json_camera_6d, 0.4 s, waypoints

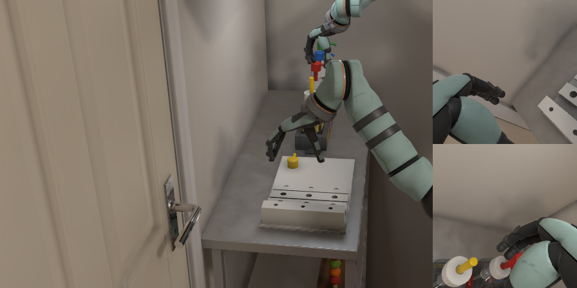R 267 -215 1747, 6 89 44, -55 -34 76, 42, tips 12 12 105, 20 66 106, 5 67 106. L 165 26 1376, 7 90 43, 95 7 -31, 81, tips 13 10 103, 18 -89 104, 3 -89 105. Base. Camera 828, -7 -90 -44
{"right": {"position": [0.267, -0.215, 1.747], "rotation": [-0.833, 0.292, -0.470, -0.550, -0.341, 0.762], "gripper": 0.042, "thumb": [0.012, 0.012, 0.105], "index": [0.020, 0.066, 0.106], "middle": [0.005, 0.067, 0.106]}, "left": {"position": [0.165, 0.026, 1.376], "rotation": [0.310, -0.433, 0.846, 0.948, 0.071, -0.311], "gripper": 0.081, "thumb": [0.013, 0.010, 0.103], "index": [0.018, -0.089, 0.104], "middle": [0.003, -0.089, 0.105]}, "base": [0.000, 0.000, 0.000]}

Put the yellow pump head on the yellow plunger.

{"right": {"position": [0.228, -0.145, 1.704], "rotation": [-0.473, 0.407, -0.781, -0.880, -0.175, 0.441], "gripper": 0.043, "thumb": [0.012, 0.012, 0.105], "index": [0.020, 0.067, 0.106], "middle": [0.005, 0.067, 0.106]}, "left": {"position": [0.165, 0.025, 1.376], "rotation": [0.310, -0.434, 0.846, 0.948, 0.072, -0.310], "gripper": 0.081, "thumb": [0.013, 0.010, 0.103], "index": [0.018, -0.089, 0.104], "middle": [0.003, -0.089, 0.105]}, "base": [0.000, 0.000, 0.000]}
